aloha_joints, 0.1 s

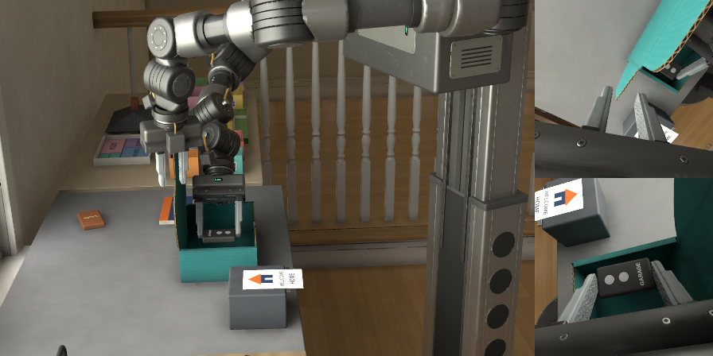R joints 40 39 -77 100 -28 -18 -129, 471 -96 96, 28 64 -72, 91 -41 0, 69. L joints 91 -10 -109 57 -66 14 -115, 577 -57 249, -1 -14 -99, -100 8 0, 30. Torso joints 889. Base. Camera 1052 1465 863, -38 -85 -36, -91 42 -3
[1.582, -0.169, -1.907, 0.993, -1.158, 0.252, -2.009, 0.27, 0.699, 0.686, -1.351, 1.745, -0.490, -0.318, -2.251, 0.62, 0.889, 0.000, 0.000, 0.000]

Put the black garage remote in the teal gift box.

[1.582, -0.168, -1.906, 0.993, -1.157, 0.252, -2.009, 0.27, 0.660, 0.647, -1.370, 1.620, -0.429, -0.228, -2.356, 0.53, 0.889, 0.000, 0.000, 0.000]
